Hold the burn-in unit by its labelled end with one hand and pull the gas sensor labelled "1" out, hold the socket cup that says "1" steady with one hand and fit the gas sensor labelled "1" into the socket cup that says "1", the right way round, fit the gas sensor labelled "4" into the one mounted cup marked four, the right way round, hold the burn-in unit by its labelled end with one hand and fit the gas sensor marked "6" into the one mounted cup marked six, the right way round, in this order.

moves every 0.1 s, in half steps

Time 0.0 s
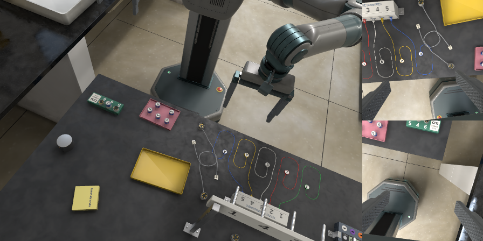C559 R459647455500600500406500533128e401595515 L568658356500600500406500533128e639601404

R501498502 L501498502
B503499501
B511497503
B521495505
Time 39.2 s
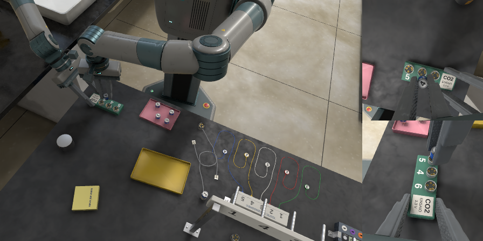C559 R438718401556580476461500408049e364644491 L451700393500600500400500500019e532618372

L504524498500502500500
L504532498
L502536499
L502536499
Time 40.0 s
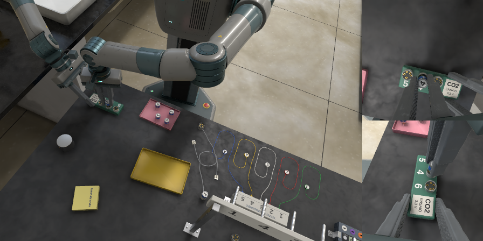C559 R438718401556580476461500408049e364644491 L451710392500600500400500501019e532624371

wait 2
L501500502
L501502502
L501508502
L501510502
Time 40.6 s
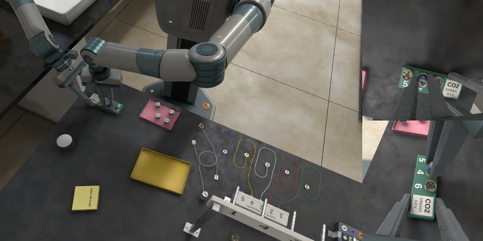C559 R438718401556580476461500408049e364644491 L451711392500600500400500501019e532625371

L501514502
L501516502
L501520502
L503522501
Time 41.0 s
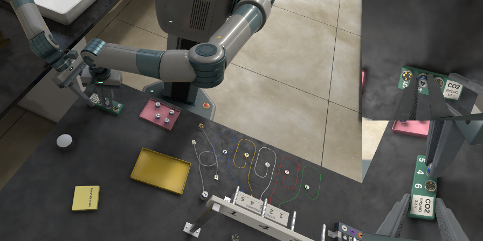C559 R438718401556580476461500408049e364644491 L451712392500600500400500501019e531626371

L503524501
L503524501
hold
hold
L503510501
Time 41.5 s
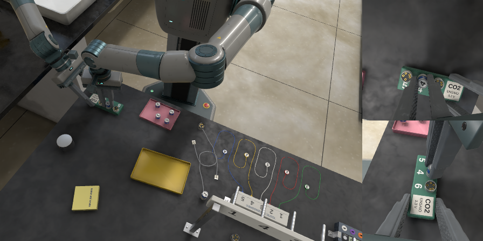C559 R438718401556580476461500408049e364644491 L451713392500600500400500501019e531626371

L503500501500500500510
L503498501500500500509
hold
hold
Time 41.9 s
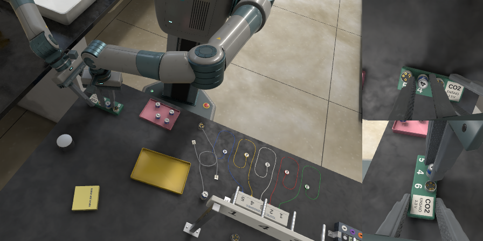C559 R438718401556580476461500408049e364644491 L451713392500600500400500501028e531626371

hold
L501490502
L503482501
L504466500500498500500
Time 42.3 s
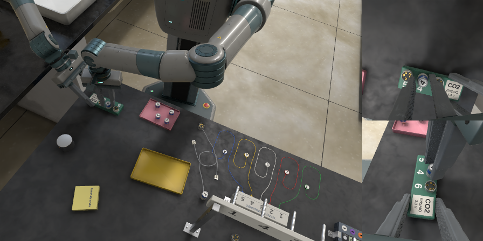C559 R438718401556580476461500408049e364644491 L451711392500600500400500501028e532625371

L512454501500496500500
L529446504500486500500
L550450507500476500500
L580462509500462500500e564454475
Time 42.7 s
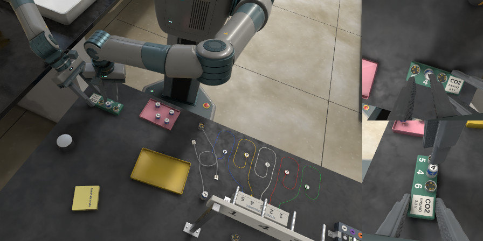C559 R438718401556580476461500408049e364644491 L456703393500600500400500492028e535620370

L605474513500450500500e579458470
L625486514500440500500e595460467
L635492516502436499500
L639496516502434499500
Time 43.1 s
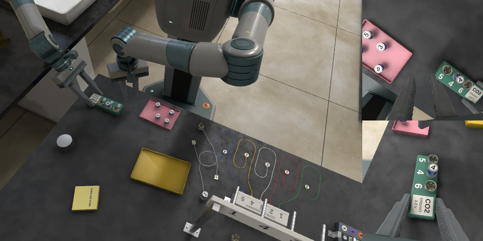C559 R438718401556580476461500408049e364645491 L476700395499600499409499459028e550613364

L638500517502434499500
L623508515502440499500
L605518513502450499500
L574528510501464497500
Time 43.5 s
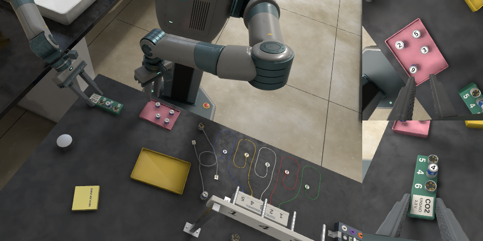C559 R438718401556580476461500408049e364644491 L496702397499600499427499432028e567610360

L546534507501478497500
L524530504
L510524502e501510497
Le497504499
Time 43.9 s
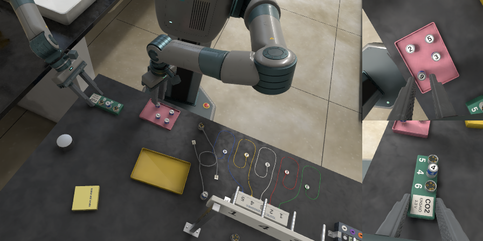C559 R438718401556580476461500408049e364645491 L500707397500600500432500427028e570612359

L504506503
hold
hold
hold
L501504502
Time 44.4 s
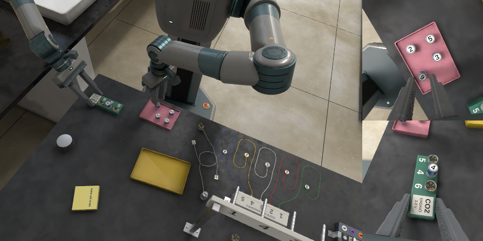C559 R438718401556580476461500408049e364644491 L500708398500600500432500427028e570612359

L501510502
L501522502
L501530502500498500500
L501538502
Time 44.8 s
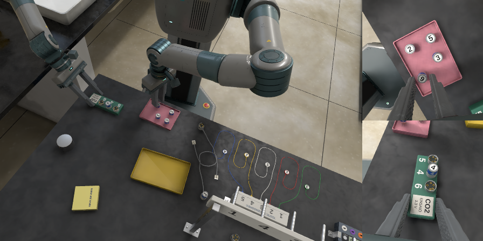C559 R438718401556580476461500408049e364644491 L500711398500600500432500427028e569615359

L503538501
L503530501
L503520501
L503510501
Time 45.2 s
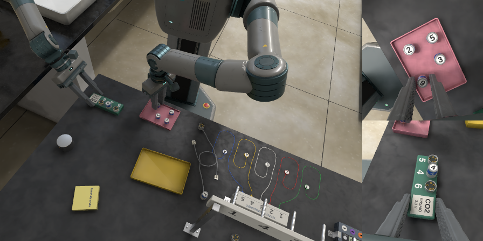C559 R438718401556580476461500408049e364644491 L500716398501600500432500426028e568619358

hold
hold
L501500502501500502473
hold
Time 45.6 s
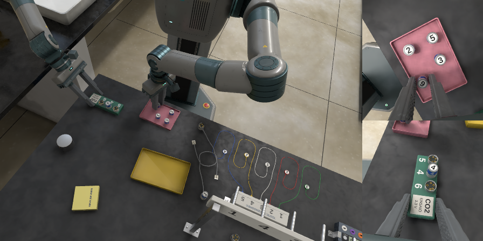C559 R438718401556580476461500408049e364644491 L500717398500600500432500426019e569619358

hold
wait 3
L503490501
L503480501
L502462499
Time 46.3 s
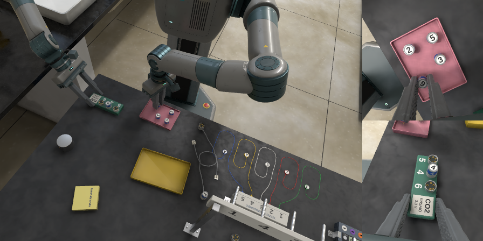C559 R438718401556580476461500408049e364644491 L500716398500600500432500426019e569619358

L498446501
L485436501500502500500e492454511
L465434502499504498500
L433444500499508498500
